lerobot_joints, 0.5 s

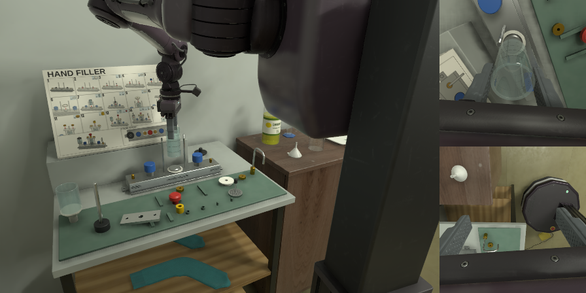R joints 153 58 -147 115 -78 26 -151, 420 -331 363, -1 0 -100, -96 -26 1, 110. L joints 100 35 -122 79 -66 13 25, 556 242 183, 0 0 -100, -94 35 0, 49. Torso joints 841. Camera -404 382 531, 88 -28 -39, -31 -95 1
{"right_j1.pos": 152.5, "right_j2.pos": 57.9, "right_j3.pos": -147.0, "right_j4.pos": 115.2, "right_j5.pos": -78.4, "right_j6.pos": 26.1, "right_j7.pos": -150.8, "right_grip.pos": 100, "left_j1.pos": 100.4, "left_j2.pos": 34.6, "left_j3.pos": -122.2, "left_j4.pos": 79.4, "left_j5.pos": -65.6, "left_j6.pos": 12.8, "left_j7.pos": 24.5, "left_grip.pos": 45, "t1.pos": 840.8}

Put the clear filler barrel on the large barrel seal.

{"right_j1.pos": 152.5, "right_j2.pos": 57.9, "right_j3.pos": -147.0, "right_j4.pos": 115.2, "right_j5.pos": -78.4, "right_j6.pos": 26.1, "right_j7.pos": -150.8, "right_grip.pos": 100, "left_j1.pos": 95.3, "left_j2.pos": 33.4, "left_j3.pos": -122.7, "left_j4.pos": 76.5, "left_j5.pos": -61.7, "left_j6.pos": 10.6, "left_j7.pos": 23.8, "left_grip.pos": 40, "t1.pos": 840.9}
